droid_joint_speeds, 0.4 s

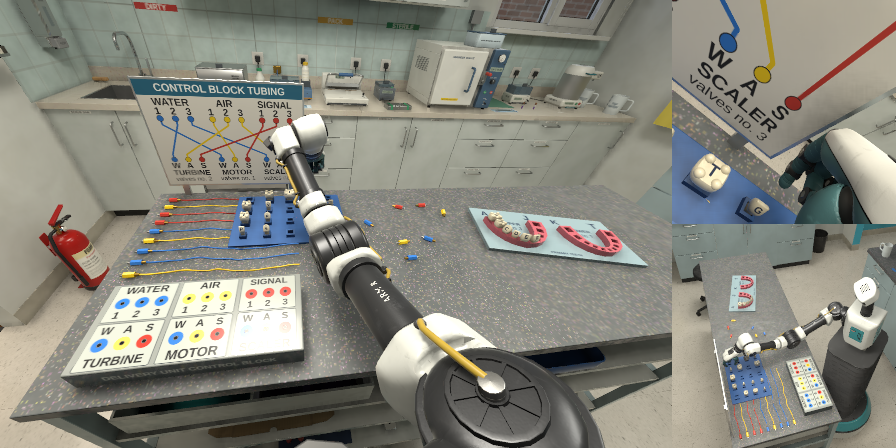R joints 67 26 51 -3 -81 16, 643 -540 963, -6 -7 -100, 80 -60 0, 22, tips 15 21 124, 15 73 125, 6 44 74, -10 40 66, -21 39 59. Torso joints 276. Base. Head -46 35. Camera 100 -68 1385, 51 -58 -63, -71 -70 7

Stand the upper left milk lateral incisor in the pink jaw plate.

[0.08, -0.01, -0.20, -0.03, 0.14, -0.01, 0.77, 0.000, 0.000, 0.000, 0.000, 0.000, 0.000, 0.000, 0.000, 0.000, 0.000, 0.000, 0.000, 0.000, 0.000, 0.000, 0.000, 0.000, 0.000, 0.000, 0.00, 0.00]
